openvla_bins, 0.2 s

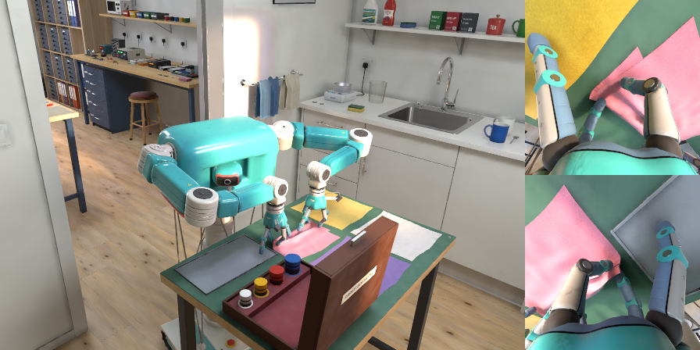R 47 239 1498, 3 93 37, -75 -22 62, 1, tips 0 -8 121, 76 0 122, 0 6 120, -76 0 122. L 199 184 1635, -3 92 40, 75 29 -60, 33, tips 0 23 123, 92 0 112, 0 -23 123, -96 0 108. Base. Camera 847, 2 -91 -41

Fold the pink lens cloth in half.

128 128 128 128 128 128 1 128 128 128 128 128 128 128 128 128 128 128 128 128 129 129 128 128 128 73 128 128 128 128 128 128 128 127 128 128 128 128 128 128 128
